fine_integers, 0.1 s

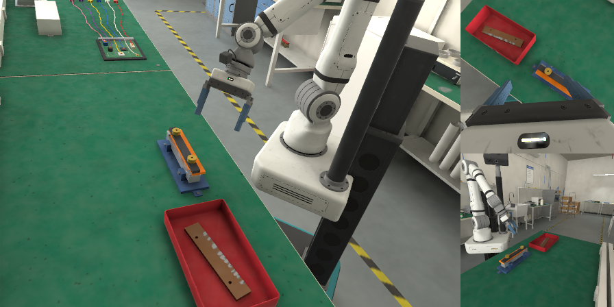R 263 295 198, 2 54 -84, 100 -3 1, 110. Base. Camera -50 1059 689, 26 -77 -59, -89 -42 15
26262,29510,19771,-19318,-18800,-5672,11000,0,0,0

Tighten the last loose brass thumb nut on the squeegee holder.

done
